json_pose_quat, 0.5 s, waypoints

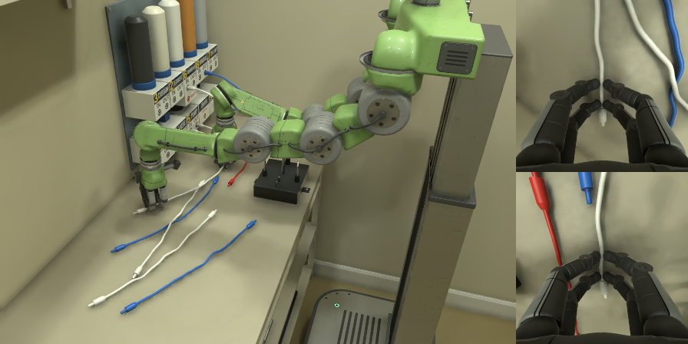R 590 -112 836, 1 0 -100, 100 -8 1, 2, tips 18 -9 147, 18 9 148, -18 8 148, -18 -9 148. L 708 188 837, 10 -8 -99, -76 63 -13, 2, tips 18 8 147, 18 -10 147, -18 -8 148, -18 9 148. Base. Camera 58 1202 1691, 25 -81 -54, -95 -31 1
{"right": {"position": [0.590, -0.112, 0.836], "rotation": [0.003, 0.735, 0.678, 0.003], "gripper": 0.002, "thumb": [0.018, -0.009, 0.147], "index": [0.018, 0.009, 0.148], "middle": [-0.018, 0.008, 0.148], "ring": [-0.018, -0.009, 0.148]}, "left": {"position": [0.708, 0.188, 0.837], "rotation": [0.027, -0.425, 0.903, -0.056], "gripper": 0.002, "thumb": [0.018, 0.008, 0.147], "index": [0.018, -0.010, 0.147], "middle": [-0.018, -0.008, 0.148], "ring": [-0.018, 0.009, 0.148]}, "base": [0.000, 0.000, 0.000]}

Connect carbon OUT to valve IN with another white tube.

{"right": {"position": [0.562, -0.090, 0.876], "rotation": [0.042, 0.635, 0.771, -0.021], "gripper": 0.000, "thumb": [0.018, 0.032, 0.116], "index": [0.018, -0.044, 0.098], "middle": [-0.018, -0.044, 0.098], "ring": [-0.018, 0.042, 0.099]}, "left": {"position": [0.702, 0.176, 0.897], "rotation": [0.062, -0.357, 0.932, -0.032], "gripper": 0.000, "thumb": [0.019, -0.031, 0.116], "index": [0.018, 0.043, 0.099], "middle": [-0.018, 0.044, 0.099], "ring": [-0.018, -0.043, 0.098]}, "base": [0.000, 0.001, 0.000]}
